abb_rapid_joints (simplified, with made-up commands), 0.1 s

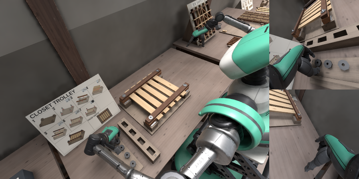R joints 113 86 -77 107 105 -74 -13, 506 -352 216, 0 0 -100, 82 58 0, 70, tips 15 -12 123, 15 103 125, 6 44 74, -10 40 66, -21 39 60. L joints 75 92 -67 80 129 -76 -83, 450 511 49, 0 0 -100, -44 90 0, 26, tips 15 -18 124, 15 -75 125, 6 -43 75, -10 -40 66, -21 -39 60. Torso joints 139. Base. Camera 127 580 758, 54 -41 -73, -69 -72 -10
T_ROB_R: MoveAbsJ [113.3,86.2,-76.7,106.5,105.3,-73.8,-13.2], v10, fine, tool0;
T_ROB_R: g_MoveTo 70.5;
T_ROB_R: Set_thumb [15.2,-12.3,123.0];
T_ROB_R: Set_index [15.0,102.9,124.6];
T_ROB_R: Set_middle [6.0,43.5,74.3];
T_ROB_R: Set_ring [-10.0,40.1,66.3];
T_ROB_R: Set_little [-21.3,38.7,59.5];
T_ROB_L: MoveAbsJ [75.2,92.4,-67.3,80.3,129.5,-75.5,-82.9], v10, fine, tool0;
T_ROB_L: g_MoveTo 26.4;
T_ROB_L: Set_thumb [14.9,-17.9,124.3];
T_ROB_L: Set_index [15.0,-75.1,125.3];
T_ROB_L: Set_middle [5.8,-43.4,74.5];
T_ROB_L: Set_ring [-9.7,-40.3,65.9];
T_ROB_L: Set_little [-21.5,-39.0,59.8];
Set_torso [138.7];
Set_base [0.0,0.0,0.0];

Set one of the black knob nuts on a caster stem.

T_ROB_R: g_MoveTo 70.3;
T_ROB_R: Set_thumb [15.2,-12.1,123.7];
T_ROB_R: Set_index [15.7,106.1,123.9];
T_ROB_R: Set_middle [6.1,43.9,73.9];
T_ROB_R: Set_ring [-10.0,40.3,66.2];
T_ROB_R: Set_little [-21.0,38.7,59.5];
T_ROB_L: MoveAbsJ [73.8,92.3,-68.5,80.6,130.1,-72.7,-84.6], v100, fine, tool0;
T_ROB_L: g_MoveTo 26.1;
T_ROB_L: Set_thumb [14.7,-18.5,123.9];
T_ROB_L: Set_index [14.4,-75.5,125.4];
T_ROB_L: Set_middle [5.7,-43.5,74.7];
T_ROB_L: Set_ring [-10.6,-39.9,66.0];
T_ROB_L: Set_little [-21.3,-39.0,59.8];
